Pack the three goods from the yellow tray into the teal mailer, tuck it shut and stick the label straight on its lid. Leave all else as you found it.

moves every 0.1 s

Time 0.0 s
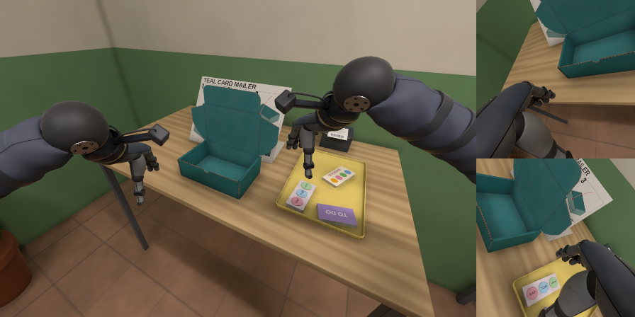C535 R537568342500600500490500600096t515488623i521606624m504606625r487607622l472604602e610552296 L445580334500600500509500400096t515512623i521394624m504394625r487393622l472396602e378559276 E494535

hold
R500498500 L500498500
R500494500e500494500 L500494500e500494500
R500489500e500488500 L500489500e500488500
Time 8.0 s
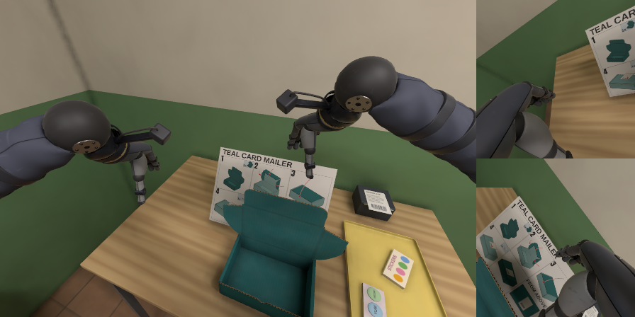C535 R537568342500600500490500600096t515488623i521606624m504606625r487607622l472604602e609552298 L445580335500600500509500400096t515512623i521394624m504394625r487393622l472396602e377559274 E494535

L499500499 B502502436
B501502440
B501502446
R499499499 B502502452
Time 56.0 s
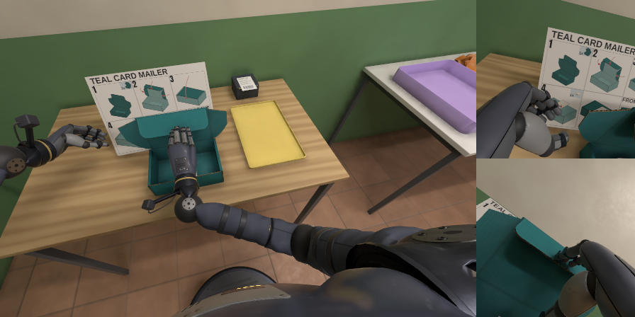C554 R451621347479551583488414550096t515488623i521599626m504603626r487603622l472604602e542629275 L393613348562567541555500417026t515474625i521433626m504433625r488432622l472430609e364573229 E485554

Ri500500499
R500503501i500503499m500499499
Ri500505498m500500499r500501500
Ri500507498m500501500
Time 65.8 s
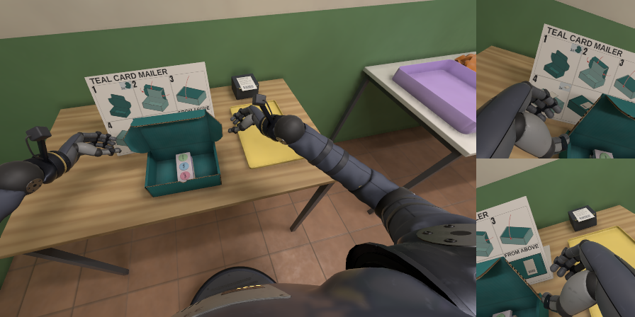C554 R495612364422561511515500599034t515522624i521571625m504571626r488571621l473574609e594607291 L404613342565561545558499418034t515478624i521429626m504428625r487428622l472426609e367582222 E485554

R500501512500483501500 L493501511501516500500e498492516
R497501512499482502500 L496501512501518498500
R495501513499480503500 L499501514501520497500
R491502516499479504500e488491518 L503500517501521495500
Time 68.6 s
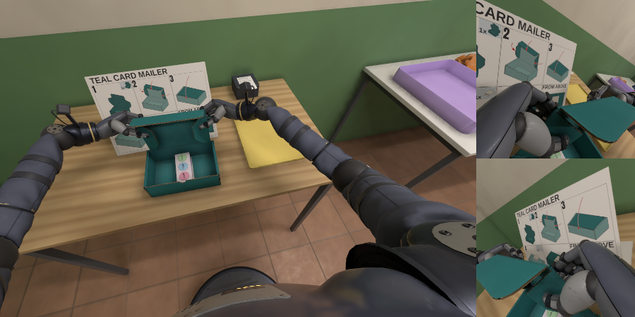C554 R467613368417537458455500589022t514523625i521560626m504560626r488562621l472563609e571605307 L426613359593537494494500400024t514478625i521437625m504440625r487440622l472438609e386596259 E485554

R494500500t502516496i500494497m500496498r500492500l500493500 L505500502m500502500r500506500l500506500
Rt503525493i499490496m500493498 Lt501488498i499503500r500501500l500501500
R500500493507500501500t503527491i499488495m500493497 L502501493507500501500t502479495i499508498m500502498r500499500e496504489
R503501483516500503500t502519493i499489495m500496498 L504502484516500503500t503472491i499512496m501505497
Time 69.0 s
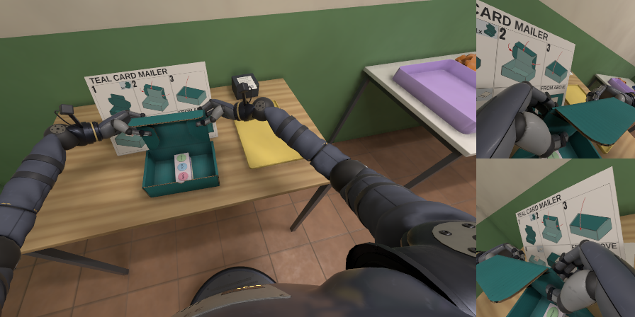C554 R465613367417538460455496589004t515536622i520555624m504555623r488554621l472556609e571606306 L427613359592538496494504400015t515471624i521440624m504442625r487444622l472442609e386596257 E485554

R505503477521500504500t501515495i500487495m500495499r500497500l500498500e515516479 L504503478521500505500t502479493m501507497r500501499
R506505477523500505500i500486495e513518476 L503505476522499505500i500511497m501509497r501504498l500502500
R505508479523500505500t501515494m501494498r500497500l500497500 L503507478523500505500t501488496m500509497
R505511480522500505500t500518493i498484494m501494498r500497500l500496500 L504510479523500505500t500486496i500513496m500509497l501503500
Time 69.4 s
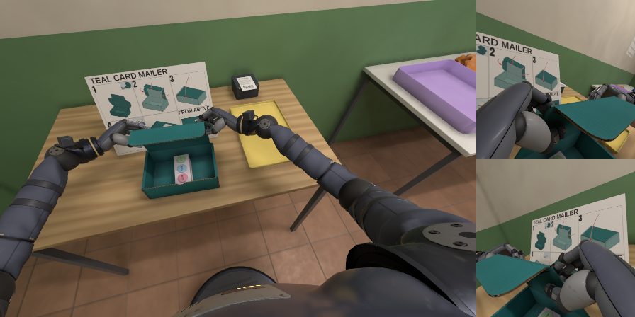C554 R467615358414544474457464583003t517536623i522555624m504553624r488552621l472554609e575614297 L429615350589544510493536407004t516463622i521443624m505445624r488446620l472443609e386605245 E485554

R505513481522500505500 L504513480522500504500t500485495m500509497l501503500
R505516482522500504500 L504515481522501504500t500483494i499513495m500509496l500503500
R504519484522500504500t498519493r500499500 L504518483522501505500
R504520486522500504500r500497498 L504519485521500505500
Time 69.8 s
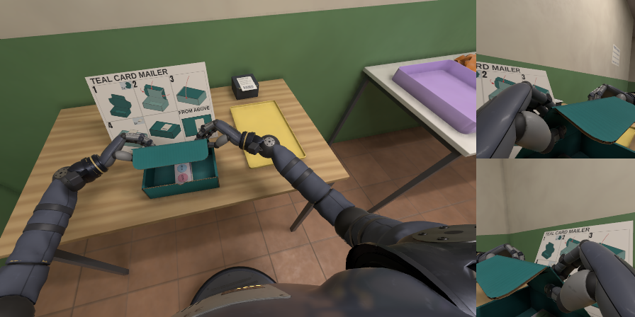C554 R469619351411544489460436565002t516536623i521554625m505552624r488550622l472551609e571624282 L430620343586544525489565424004t516464623i521444624m504446625r488447620l472446610e393615236 E485554

R503516491516500503500 L503515491515500503500
L501507497
Ri499487494
R500503501
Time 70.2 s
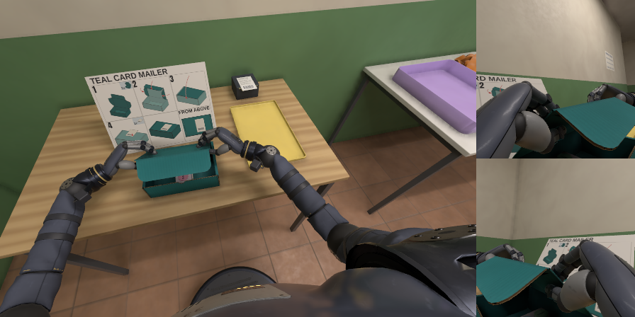C554 R469623348409542495463426556002t515535623i520553625m505552624r487550621l472551609e567628275 L431623340585542531488574434004t515464623i521444624m503446624r488447620l472447609e398619234 E485554

Lt500483494i499510496
L499502501t500492498i500505499m501504499
Rt498520493i500487495m500494497 L498501501t500501500i500499500m500499500r500499500
L494502499t500502500i500498500m500498500r500498500l500498500
L489502498t500503500i500497500m499497500r500497500l500496500e493495499
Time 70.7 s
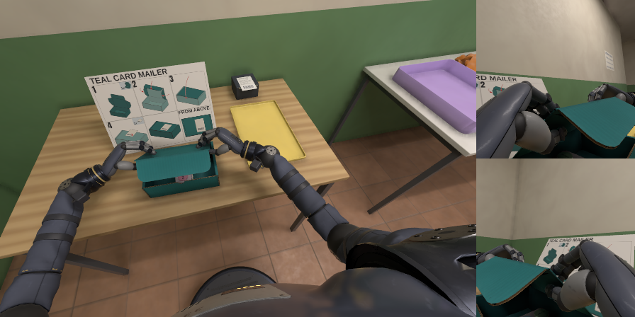C554 R469623348409542495463426556002t515535624i522553625m504552624r487550621l472551609e567628275 L430623339585542531488574434010t516468624i521441625m504443625r488445620l472446609e397619233 E485554

L485502496499501500500t500503500i500497500m500497500r500496500l500495500
L482501495t500508500i500490500m500491500r500487501l500485500
R500503501 L480502495t500518500i500483500m500479500r500483501l500481500
L479502494t500520499i500481500m501483499l500484500
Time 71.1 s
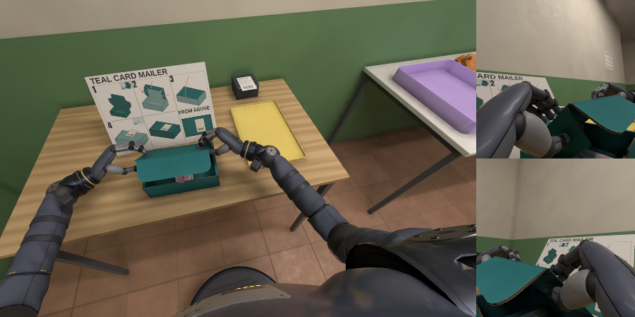C554 R469623348409542495463426556002t515535624i522553625m504552624r487550621l472551609e567628275 L422624337585543530487573433039t516481624i521427625m503427626r488430621l472428610e394616233 E485554

Rt497519492r501496498 L477497493499499505500t499511500i500489500m501488499r500489500l501487499
L475491493499498511500t499501500i500497500m501497500r499492500
L485481495499496519500
L499472498498495527500
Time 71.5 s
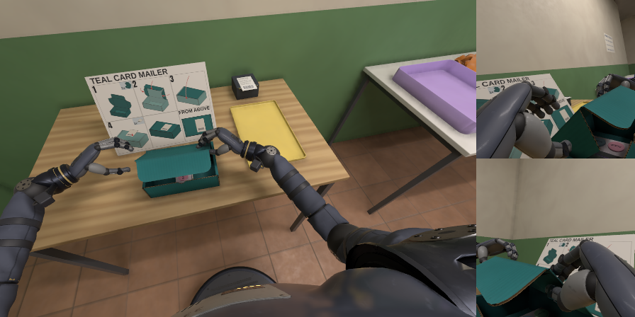C554 R470623348409542495463426556002t515535623i522553625m504552624r487550621l472551609e568628275 L414619334572561533475568431051t515487624i521421625m504421625r487420621l473419609e387611228 E485554

L509467500497494532500e460456484
Rt496519492i498488495m501493496 L512467501497492532500
L514473501498490526500
L516480501498488519500e478460501
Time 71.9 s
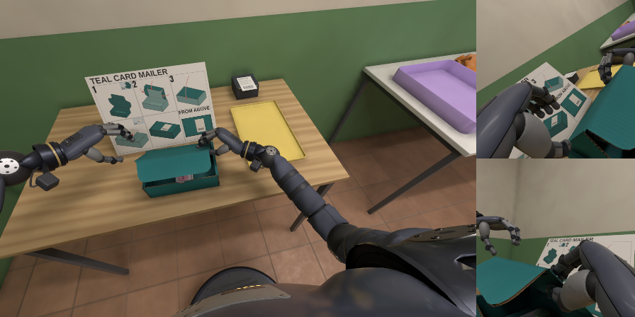C554 R469623348409542495463426556002t515535623i522553625m505552624r487550621l472551609e567628275 L418608335535586536458549424050t515486624i521421625m504421625r487420621l473418609e371591224 E485554

L518484501498487514500e487474505
L520487502499486511500
L523492503500483507500
L525495504500480503500
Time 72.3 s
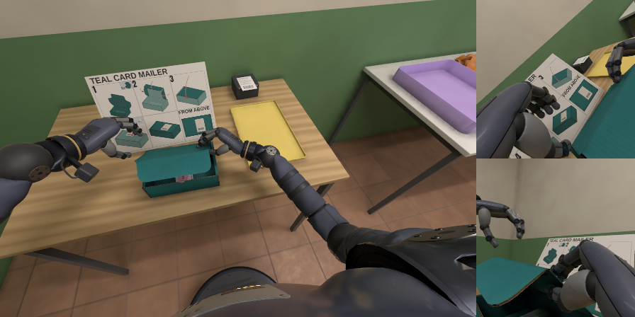C554 R469623348409542495463426556002t515535623i522553625m505552624r487550621l472551609e567628275 L427603335514590541470543415050t515486624i521421625m504421625r487420621l473418609e370587229 E485554

L527496504501477501500
L533496505501473501500
L540495506501468500500
L543494507501466500500
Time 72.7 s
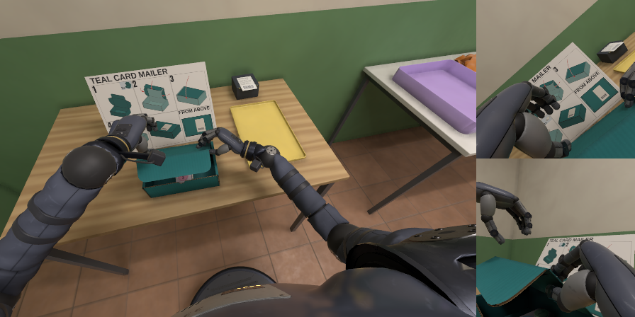C554 R469623348409542495462426556002t515535623i522553625m505552624r487550621l472551609e568628275 L441600337496590544509545411050t515486624i521421625m504421625r487420621l473418609e387606245 E485554

L544495506501467500500
L545499503501472501500
L544504498500479501500e559506536
L534512491499489501500
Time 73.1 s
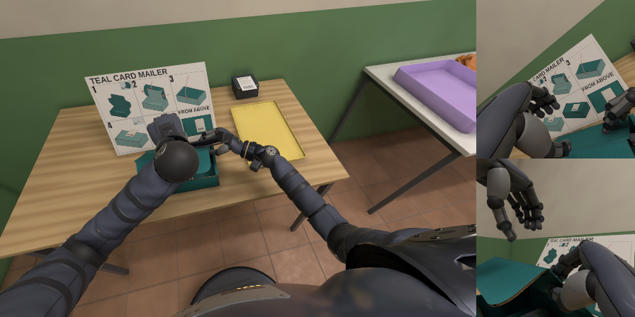C554 R469623348409542495463426556002t515535623i522553625m505552624r487550621l472551609e567628274 L459601337480589541540546421050t515486624i521421625m504421625r487420621l473418609e416614266 E485554

Rt495519493m500492496r501495498 L522520487
L510529489498500500500
L503532496497500499500
L498532507495500498500
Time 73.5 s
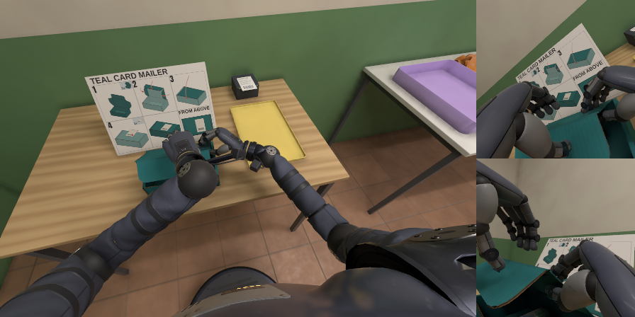C554 R469623348409542495463426556002t514534624i521552625m505551624r487549621l472551609e567628275 L463613334480590538541543420050t515486624i521421625m504421625r487420621l473418609e421618262 E485554

L496529515494500497500e497502495
L495523521494500496500e498499501
R500502500502500500500t496517494i499492497m499494496 L495519520e499499502
R501506496508500502500t497515494i499494497 L498517508504500502500t501498500
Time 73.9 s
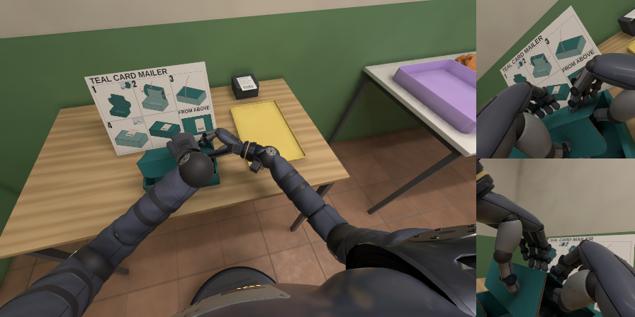C554 R469624348409542496463424553003t513534624i521552625m504551623r487550621l472551609e567628274 L462622341483593533543537418052t514489624i521421625m504421625r487420621l473418609e420618261 E485554

R502510491513500503500t498518493i499493497 L501517496512500506500t501497501
R502513489515500503500t499520492i499491496 L503518490515500508500t502496501
R501514491516499503500t500521492m501493496r502494497 L503518491515500508500t502495501
R501515492516499503500t500523492i499489496m501491496l500498500 L503519493516500508500t502494500
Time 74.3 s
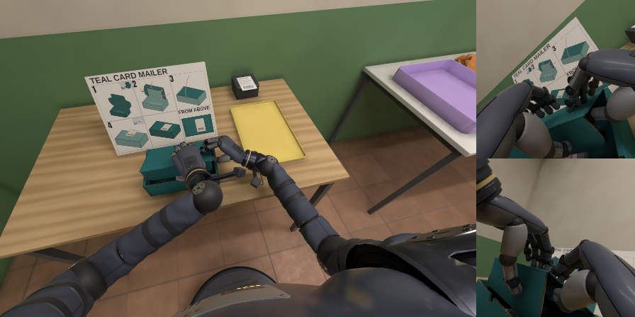C554 R470629345407537506466412534003t513534624i520552625m504551623r488550621l472551609e560631268 L462629338473582551538557427052t514488625i521421625m504421625r487420621l473418609e418622254 E485554

R501514493514500503500r501495497 L501517494512500506500
R500509496508500502500 L497507494497500499500t503495500e495500496
Ri500488495r500496498 L493496495483500491500t502495500e497496505
L494490498477500488500e502496510
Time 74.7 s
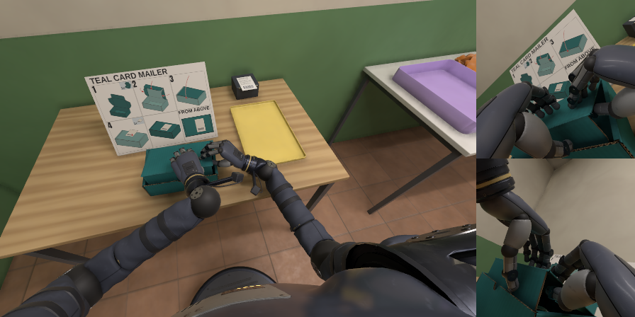C554 R470632343406534510469408524002t513534624i521552625m504551624r488550621l472549609e556632265 L461632335478588542541547422051t516487625i521421625m504421625r487420621l473418609e416622252 E485554

R500502500500500499500 L498491499478500489500e507496513
L501494500487500493500
L501497500t500497499
Lt500500499
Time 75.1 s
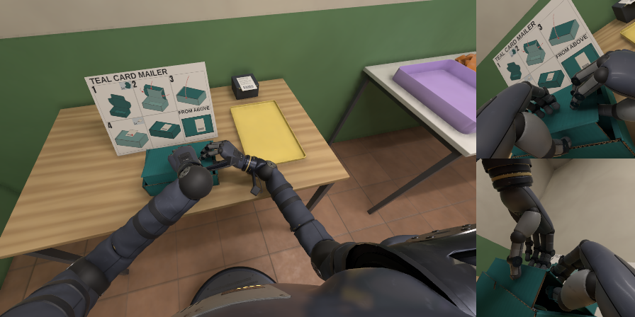C554 R470632343407534510469408524002t513534624i521552625m504551624r488550621l472549609e556632265 L462630335486595527544530416046t516482624i521421625m504421625r487420621l473418609e419621255 E485554

hold
Rt500516495i499492497m501494497r501497499 Lt499502500
R502501500t500505499i500498499m500498499r500499500e507499503 Lt499503500
Rt500499500i500501500m500501500r500501500l500501500e509499504
R502501501t500498500i500502500m500502500r500502500l500503500
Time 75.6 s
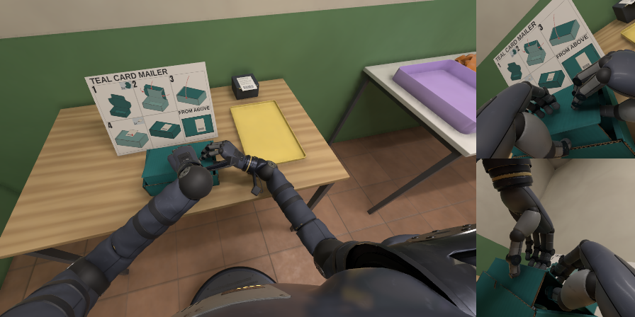C554 R471632343407535510469408524005t513533625i521553626m504552624r488550621l472549609e558632266 L462630335486595527544531416049t515485624i521421625m504421625r487420621l473418609e419621255 E485554

R503500501t499497500i500503500m500503500r500504500l500504500
R508499502499500500500t500497500i500505500m500505500r500503499l500505500e510499502
R513498502498500500500t501493499i500511499m500509500r500514500l499516500e514498502
R517498503i500513499m500512500r499514501l500512500e513498501
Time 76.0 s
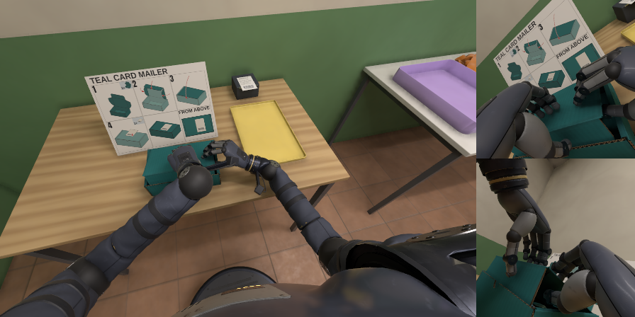C554 R474632344407535509468409526019t513526625i521561626m504559625r487557621l472557609e562631267 L462630335486595527544531416050t515486624i521421625m504421625r487420621l473418609e419621255 E485554

R521497505t502496499i500511499m500511500r500510500l500508500 L501501499498501499500
R529494508497501500500t501500500i500502501m500504501r500503500l501505500 L500507497491501495500
R535490509492502500500t501503500e521498495 L500514495485500492500
R535486508483505500500t500504500i500496500m500498500 L500516496484499492500m499501500
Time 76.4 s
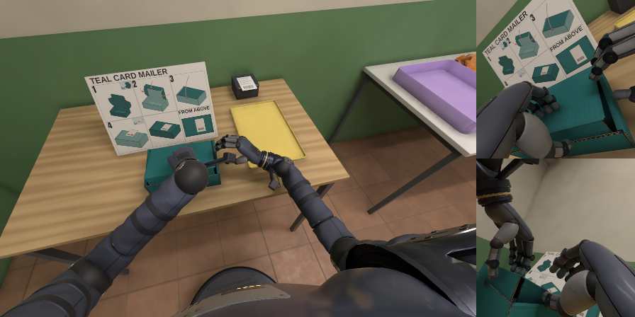C554 R486629347407536509469410532029t515524624i521569626m504568625r487567622l472567609e569630266 L462633333492598516545518413050t515486624i521421625m505419625r487420621l473418609e420622255 E485554

R530484506475507500500 L501514498488500494500m499502500
R527484505471507500500m500499500l500501500 L500511499493500496500
R526484505471507501500 L500508499497500498500
R526484505471508501500e553472505 L499504500
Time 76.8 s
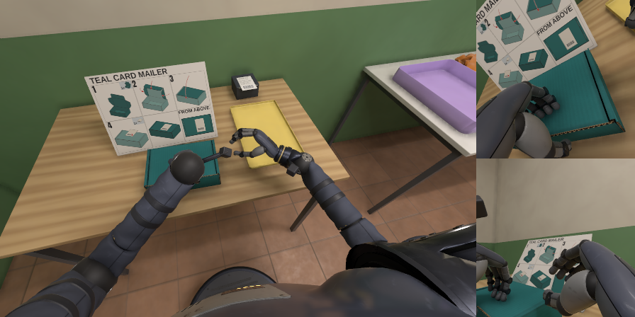C554 R499622349408538503474431568025t515527624i521566625m504566625r487567622l473569609e586625263 L462638332498600504546504411050t515486624i521421625m504420625r487420621l473418609e421622256 E485554

R523486504474507500500 L500503500499500500500
R514491503484504500500 Lm500501500
hold
R499500500
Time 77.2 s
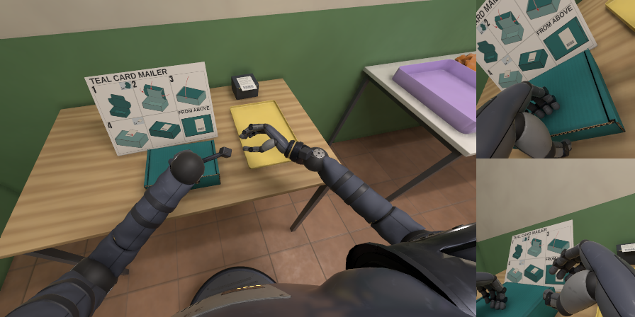C554 R505619350408538500479450584024t515527624i521566625m504566625r487567622l473569609e601615267 L462638332498600503546504411050t515486624i521421625m503421625r487420621l473418609e421622256 E485554

Li499499501
hold
Rt500495502i499507502m500496497r500498499 Lm501501501
Rt500483503i498520503m501483484r501486491l501494498 L499503500m501500500
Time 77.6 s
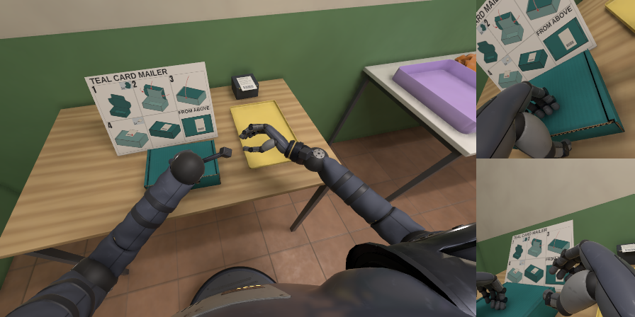C554 R505619350408538500479450584026t515526625i521568626m504565625r487567621l473569609e601615267 L462638332498600504546504411049t515486624i520421626m504421625r487420621l473418609e421622256 E485554

Rt500471501i496528501m502479468r502475473l505478487 Lm500499500
Rt500469498i495529497m502484459r503476454l507470468 Li500499500
Rt500478496i496520496m501494471r501490458l505479459
Rm500498486r501499475l501494470
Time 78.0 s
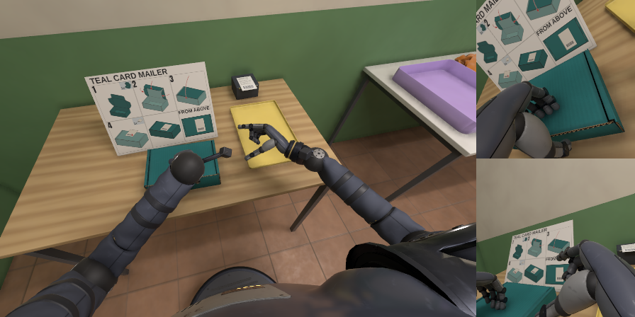C554 R505619350408538500479450584066t515492624i516602625m506543581r490539575l479538577e601615267 L462638332498600504546504411050t515486624i521421626m504421625r487420621l473418609e421622256 E485554

Rm500499494r500500494l500501484
Rm500501496r500500498 Li501499500
Rr500500498l500500496
Rr500500498l500500498
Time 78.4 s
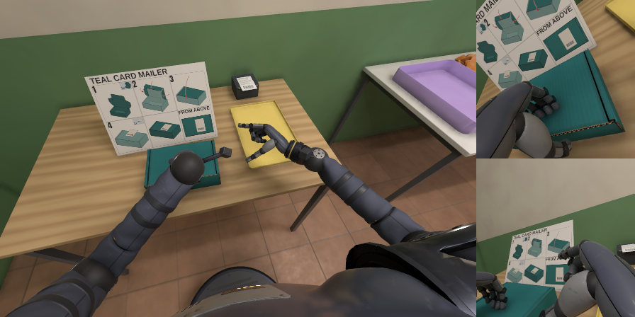C554 R505619350408538500479450584071t515488623i515604624m506544575r490540566l479539560e601615267 L462638332498600503546504411050t515486624i521421625m504421625r487420621l473418609e421622256 E485554

Rr500500499
hold
Rr500501500
R500500501t500502501i500499501 Lt500499500i500500501m500501500r500501500l500502500
R509501505493502502500t500513501i500491501 L499493498499502500500t500491500i500509500m500509500r500509500l500511500
R523502511481505504500t500516501i500489501 L498479495499506500500t500497500i500501500m500501500r500506500l500506500
R532502514474507505500i500486500 L495474490500514500500t500489499i500506499m500502500r500506500l500504500
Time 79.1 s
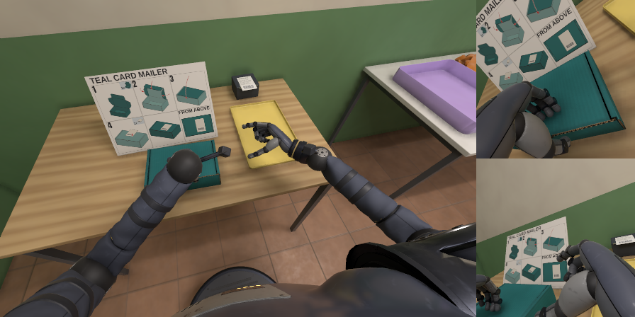C554 R510619352406535498484461591055t515500625i515596625m506544575r490540566l479539560e606611267 L462634331499600503542503409039t515481624i521426626m504426625r487426621l473426609e421621256 E485554

R534501515473508506500t500510500i500487500 L493481482500523500500t501480496i499510498m500505499r500504500l500502500e468492490
R532501515473508506500t500513500i500487500 L491488476499529500500t500498501i500505500m500505500r500505500l500504500
R532502514473507506500t500513500i500487500 L489490475499531500500t500501501i500503500m500505500
R533502515473507506500t500510500i500488500 L489491476499532500500t499506502i500498501m500500501
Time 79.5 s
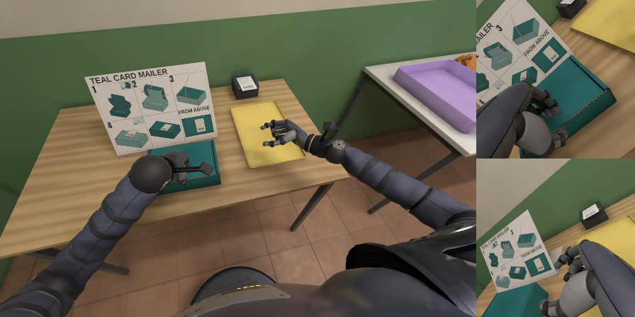C554 R525619359403525497497501600032t515514625i515579625m506544575r490540566l479539560e617596272 L458627322499600503503503400027t515473624i521431625m504430625r487431621l473429609e405618250 E485554

R534502515473507506500t500509500i500488500 L491491476499532500500t500491498i500504499m500502499
R534502515473508506500t500508500i500496500 L491491476499531500500t500500501i500501500m500503500
R533502514473508506500t500508500i499495500e512466511 L490491476499531500500t500495499i500503500
R533501514473507506500t500503500e508469512 L490491476499531499500t500505501i500499501
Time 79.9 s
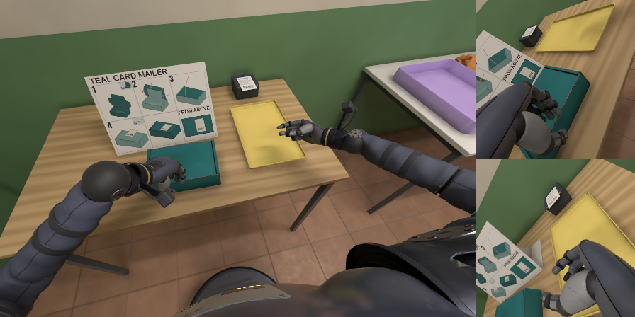C554 R539620365401514500506541591017t515524625i515570625m506544575r490540566l479539560e624581276 L454623311499600502457501410022t515471624i521433625m504432625r487432621l473430609e389610241 E485554

R533501514473507506500i500498500 L490491476499531499500
R533502514472507506500t501507498i501492498m500500498r500500499l500500499 L490491476499532500500
R533502513472507506500t500501500i500499500m500500499r500500499l501500500 L491491476499532500500
R533502514473507506500t500505499i500495499l500500499 L491491477499531499500
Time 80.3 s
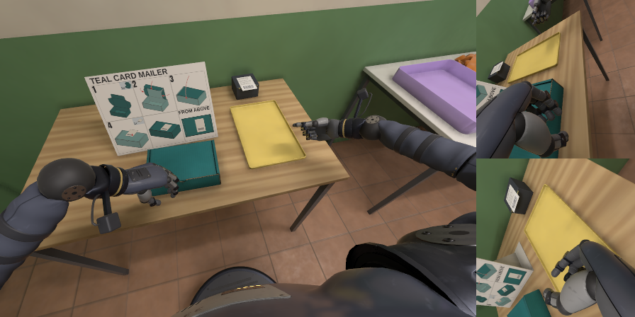C554 R554620372400506506508575565010t515529624i516564625m506544573r490540566l479539559e625573280 L450619300499600501420500440026t515474624i521433626m504433625r487432621l473430609e378599234 E485554

R533502514473507506500t501507498i501493498m500500497r500500497l500500497 L490491477499531499500
R532502514473507506500t500499500i500502500m500500501r500500501l500500501 L489491476499531500500
R532501514473507506500 L490492476499531501500
R532501514473507506500l500500502 L493494483499523500500
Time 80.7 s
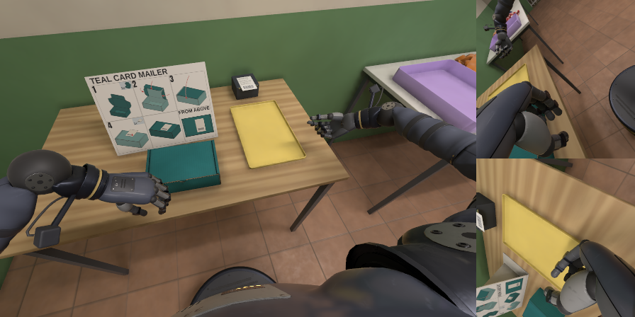C554 R569621378401501516505596528009t515530624i516565625m506544574r490540566l479539559e622573286 L446615290500600501401500483026t515474624i521433626m504433625r487432621l473430609e373592232 E485554

R532501514473507506500 L496497493499510500500
R523501510480506505500 L499500499499502500500
R510500504491502502500
R501500500498500500500 L500500500
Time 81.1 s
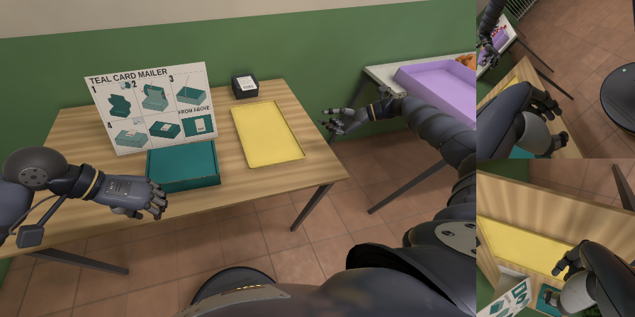C554 R579621382403500524500600500012t515528624i515566625m506544574r490540566l478539560e617575292 L445615288500600500400500492026t515474624i521433626m504433625r487432621l473430609e373592232 E485554

hold
hold
B504500501
B513500504
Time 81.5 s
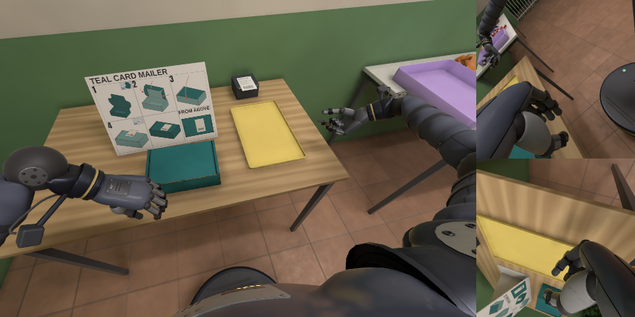C554 R578621383403500524500600500012t515528624i515566625m506544574r490540566l478539560e617575293 L445614288500600500400500492026t515474624i521433626m504433625r487432621l473430609e373592233 E485554

B525500508
B538501514
B548501519
B555501519
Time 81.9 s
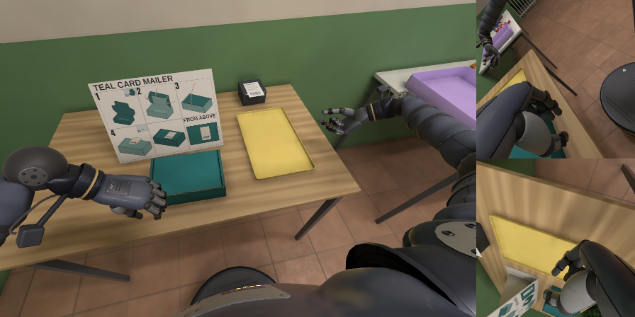C554 R578621383403500524500600500012t515528624i515566625m506544574r490540566l478539560e617575293 L445614288500600500400500492026t515474624i521433626m504433625r487432621l473430609e372592233 E485554

B560502519
B562502520
B561502518
B558501516
